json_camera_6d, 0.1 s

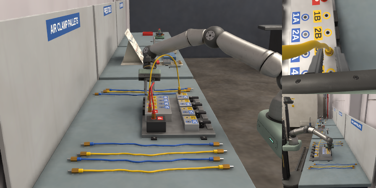R 41 -6 1552, -3 94 -35, -100 -2 2, 23. Base. Camera 552, -2 -95 -30
{"arm": {"position": [0.041, -0.006, 1.552], "rotation": [-0.014, -0.349, -0.937, -1.000, -0.019, 0.022], "gripper": 0.023}, "base": [0.000, 0.000, 0.000]}

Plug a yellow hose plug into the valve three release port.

{"arm": {"position": [0.041, -0.008, 1.543], "rotation": [-0.015, -0.357, -0.934, -1.000, -0.017, 0.023], "gripper": 0.023}, "base": [0.000, 0.000, 0.000]}
